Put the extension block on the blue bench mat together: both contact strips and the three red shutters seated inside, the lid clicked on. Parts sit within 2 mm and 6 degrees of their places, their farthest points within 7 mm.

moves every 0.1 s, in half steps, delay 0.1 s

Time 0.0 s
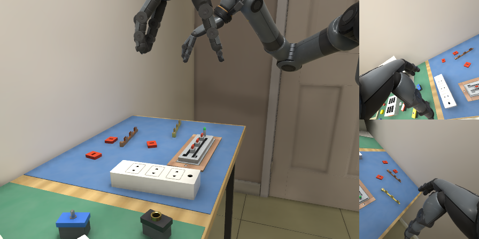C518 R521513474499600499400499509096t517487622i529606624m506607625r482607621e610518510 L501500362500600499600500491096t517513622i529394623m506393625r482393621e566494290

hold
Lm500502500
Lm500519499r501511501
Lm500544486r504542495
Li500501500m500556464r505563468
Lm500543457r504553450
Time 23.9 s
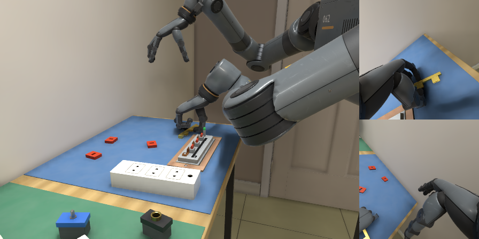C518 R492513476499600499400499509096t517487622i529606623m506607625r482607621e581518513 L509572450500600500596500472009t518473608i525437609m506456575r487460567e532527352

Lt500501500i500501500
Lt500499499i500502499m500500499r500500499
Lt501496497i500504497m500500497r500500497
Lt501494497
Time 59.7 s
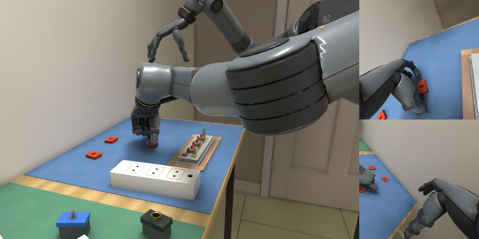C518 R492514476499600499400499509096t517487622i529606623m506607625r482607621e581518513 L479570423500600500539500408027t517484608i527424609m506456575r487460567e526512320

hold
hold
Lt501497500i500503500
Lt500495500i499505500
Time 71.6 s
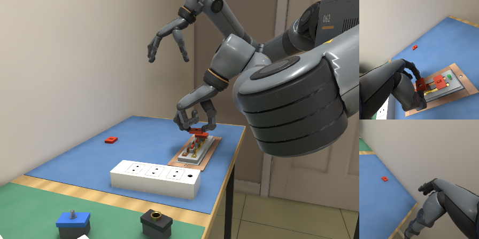C518 R492513476499600499400499509096t517487622i529606623m506607625r482607621e581518513 L511559410509600496598491483016t517477608i526433609m506455564r487458557e530516317

hold
L500500500
hold
L500502500501500504500
L502508499504498511500
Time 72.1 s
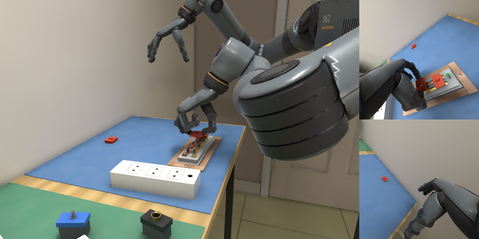C518 R492513476499600499400499509096t517487622i529606623m506607625r482607621e581518513 L511560411508600496598491483016t517477608i526433609m506455564r487458557e530517317

L504510499504498511500
L502510499
L500510500
L500510500
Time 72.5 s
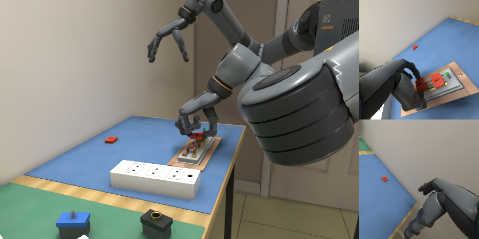C518 R492513476499600499400499509096t517487622i529606623m506607625r482607621e581518513 L511562411503600498599497484016t517477608i526433609m506455564r487458557e531518316

L500510500
L502508499
L503508501
L501506502
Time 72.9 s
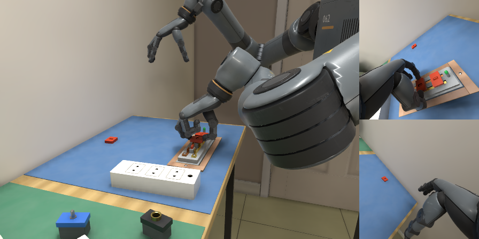C518 R492513476499600499400499509096t517487622i529606623m506607625r482607621e581518513 L511564411503600498599497484016t517477608i526433609m506455564r487458557e531519316

L500506500
hold
hold
L500500500t500496498i500505498r500499499
L500498500t500499499i500502499r500499500
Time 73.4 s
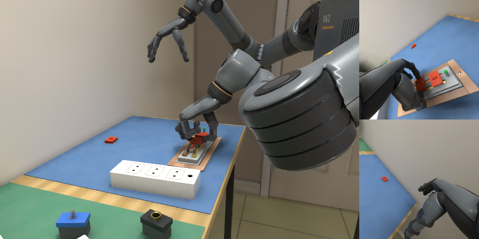C518 R492513476499600499400499509096t517487622i529606623m506607625r482607621e581518513 L511564411503600498599497484016t517477608i526433609m506455564r487458557e531519316

L500496500t500501500i500499500r500501500
L500492500t500502500i500499500r500501501
L500478500t500503500i500498500
L494462502t500503500i500498500
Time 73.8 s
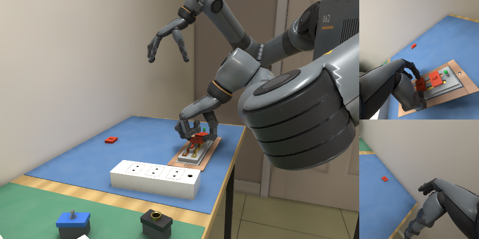C518 R492514476499600499400499509096t517487622i529606623m506607625r482607621e581518513 L511563411503600498599496484018t517478608i526431610m506455564r487458557e531518316

L468454510501500502500i500497500m500501502r500500502e484474509
L437454520501498502500t501500500m500500506r500501505e477468522
L412470527m500500506r500502506e478474532
L399490531500496500500t500499500m500500506r500501506e482484537
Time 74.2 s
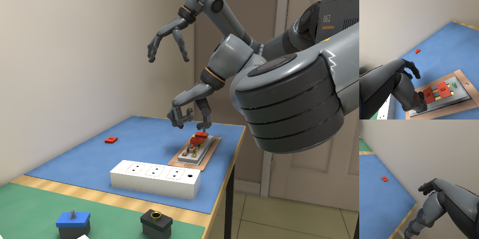C518 R492513476499600499400499509096t517487622i529606623m506607625r482607621e581518513 L502554414502600498599498484021t517480608i526428610m506456567r487459560e527513320

L395498533501496502500m500500505r500500504e482484543
L395500533501496504500m500501505r500500503e483484547
L393500533e484482551
L393500533501498504500m500500502e486482557
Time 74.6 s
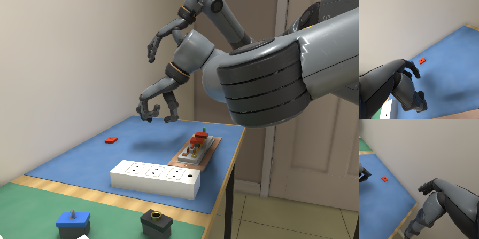C518 R492513476499600499400499509096t517487622i529606623m506607625r482607621e581518513 L480553421502600498599498487021t517479608i526428610m506456574r487460566e523509331

L393500533501496504500e490484562
L395504533e492484569
L404514530501496504500e497488572
L420524525
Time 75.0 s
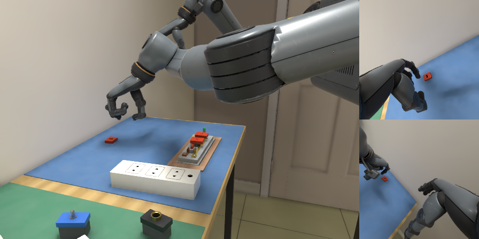C518 R492514476499600499400499509096t517487622i529606623m506607625r482607621e581518513 L457554428501600498599499489021t517479608i526428610m506456575r487460566e522506346

L452536513
L480540504
L497530499
hold
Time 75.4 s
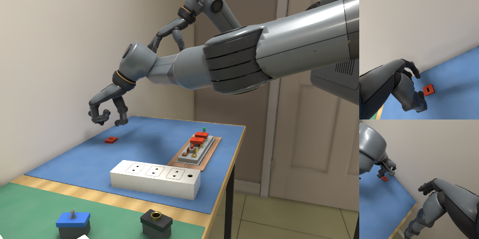C518 R492514477499600499400499509096t517487622i529606623m506607625r482607621e581518513 L448561431500600499600499490021t517479608i526428610m506456575r487460566e523507352

hold
hold
L497514499
L497526499
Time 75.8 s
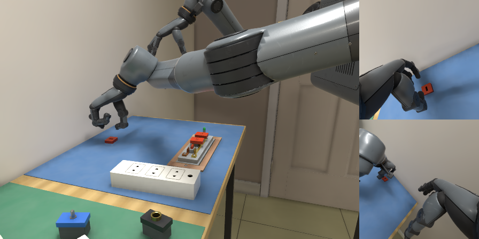C518 R492513476499600499400499509096t517487622i529606623m506607625r482607621e581518513 L448562431500600499600500490021t517479608i526428610m506456575r487460566e523508352

L499534498502498499500
L500534500
L500530500
L500522500
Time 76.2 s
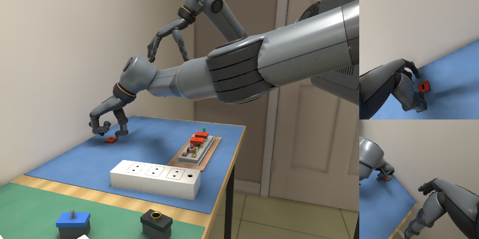C518 R492514476499600499400499509096t517487622i529606623m506607625r482607621e581518513 L448569430500600500600500491021t517479608i526428610m506456575r487460566e525511354

L500512500
hold
L502500499
hold
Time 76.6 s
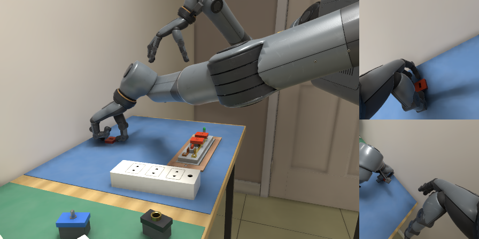C518 R492513476499600499400499509096t517487622i529606623m506607625r482607621e581518513 L448571431500600500600500491021t517479608i526428610m506456575r487460566e525512354

Lt500497500i500503500
Lt500495500i499506500
hold
Li499506500
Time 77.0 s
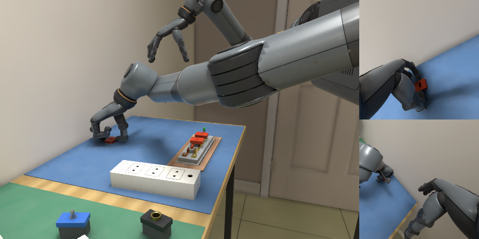C518 R492513476499600499400499509096t517487622i529606623m506607625r482607621e581518513 L448571430500600500600500491016t517476608i526432610m506456575r487460566e525512354

Li499506499
Lt500498499i499506499
Lt500501499i500501499
Lt501498499i500502499m500500498r500500499
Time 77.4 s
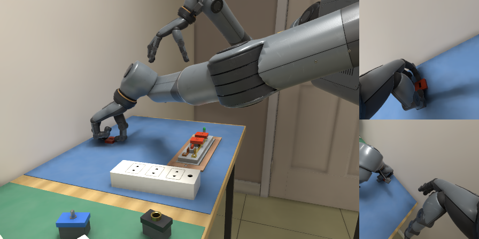C518 R492513476499600499400499509096t517487622i529606623m506607625r482607621e581518513 L448571430500600500600500491012t517475608i525437609m506456575r487460566e525512354

Lt501496498i500504497m500500497r500500497
Lt501495498
L500496500t500494498i499507497m500500497r500500497
L500482500m500500497r500500497
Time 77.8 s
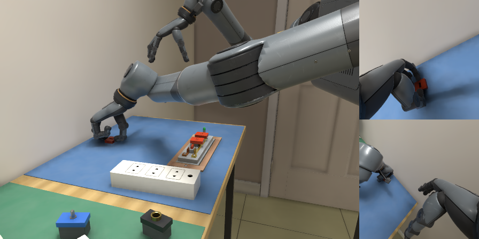C518 R492513476499600499400499509096t517487622i529606623m506607625r482607621e581518513 L448571430500600500600500491010t517473607i525436609m506456572r487460564e525512354

L500464500m500500497
L501440497500502500500m500500497r500500497e486470483
L509426495500508500500
L529436487499524498500t501496498m500500497r500499497
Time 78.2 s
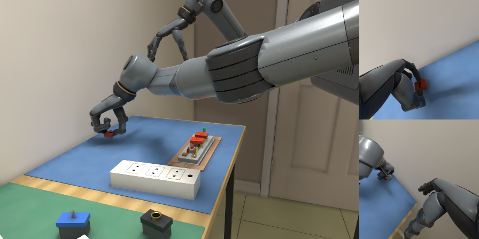C518 R492514477499600499400499509096t517487622i529606623m506607625r482607621e581518513 L448562430500600500599500490010t517473608i525436609m506456569r487460560e522507350

L551458476499542496500
L563480468499552496500m500500497r500499498
L567496467499554496500
L567500467499556496500e510492417
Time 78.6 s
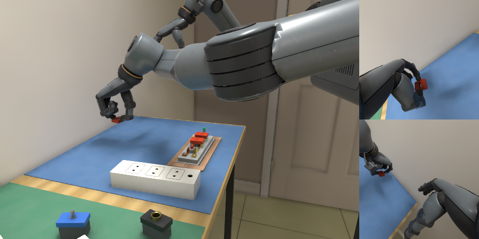C518 R492513476499600499400499509096t517487622i529606623m506607625r482607621e581518513 L459554425501600499592499460010t517473608i525436609m506456565r487459558e522506332

L568500469497556497500m500499498r500499499
L570502468497556497500
L570502468497556497500
L567502467497556497500
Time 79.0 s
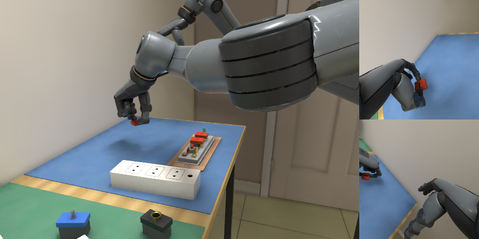C518 R492514476499600499400499509096t517487622i529606623m506607625r482607621e581518513 L474554418501600496568496427011t517473608i525436609m506455563r487458557e525504317

L570502468497556497500
L570502468497556497500
L568502469497556497500
L568502469497556497500
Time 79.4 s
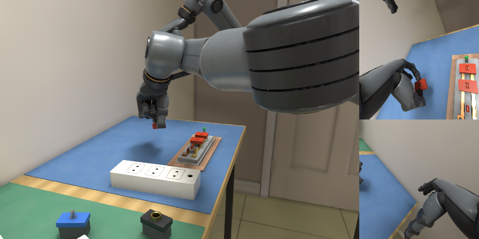C518 R492514476499600499400499509096t517487622i529606623m506607625r482607621e581518513 L489554411500600493533494406011t517473608i525436609m506455563r486458557e529501307

L570502468495556497500
L570506468496554499500e511480476
L563512472497550499500e511488480
L540524481497534499500
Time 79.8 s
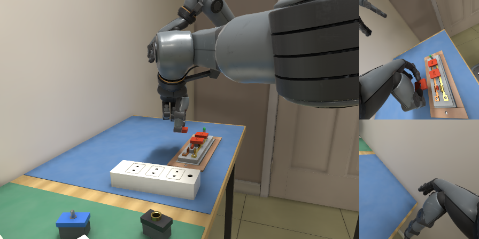C518 R492513476499600499400499509096t517487622i529606623m506607625r482607621e581518513 L503555404497600491494491401011t517473608i525436609m506455563r486458557e532498301

L518532490
L504524499499504498500
hold
L500500500
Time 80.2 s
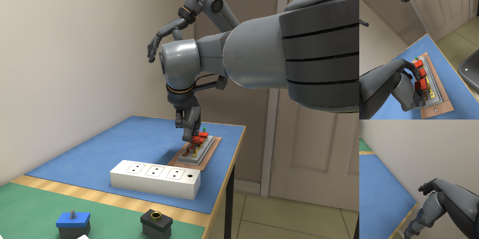C518 R492514476499600499400499509096t517487622i529606623m506607625r482607621e581518513 L507560402497600491482490402011t517473608i525436609m506455563r486458557e532500301

hold
hold
hold
L500504500506494500500
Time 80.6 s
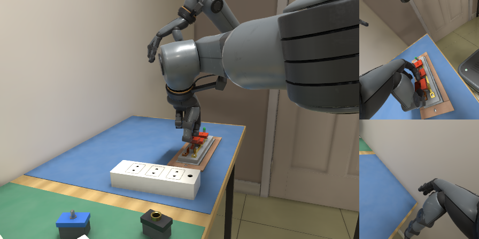C518 R492513476499600499400499509096t517487622i529606623m506607625r482607621e581518513 L507559402497600491483490402011t517473608i525436609m506455563r486458557e532499301

L499510498510490499500
L501512497508494500500
L500510500
L500508500
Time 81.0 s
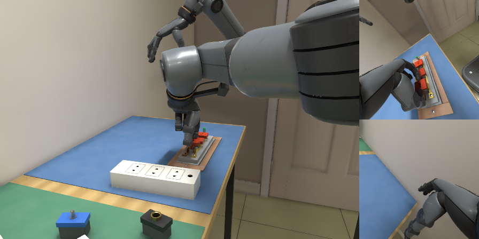C518 R492513476499600499400499509096t517487622i529606623m506607625r482607621e581518513 L507562402497600496487495401011t517473608i525436609m506455563r486458557e534501299

L501510502
L500510500
L500508500
L500508500
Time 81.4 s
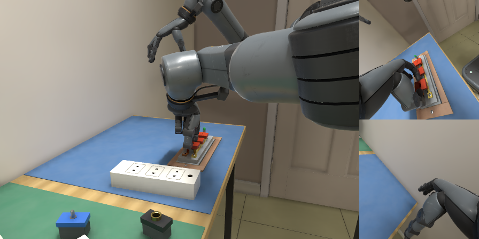C518 R492513476499600499400499509096t517487622i529606623m506607625r482607621e581518513 L507563402497600496487495401011t517473608i525437609m506455563r486458557e534502299

L500508500
hold
hold
L502496499
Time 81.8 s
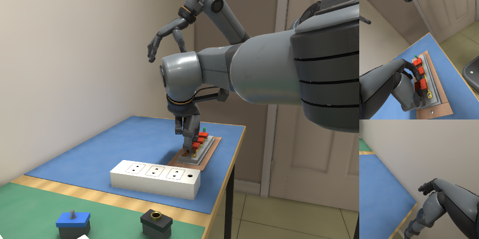C518 R492513476499600499400499509096t517487622i529606623m506607625r482607621e581518513 L507564402497600497487496401011t517473608i525437609m506455563r486458557e534502299

L502486499
L500486500
hold
L500500500
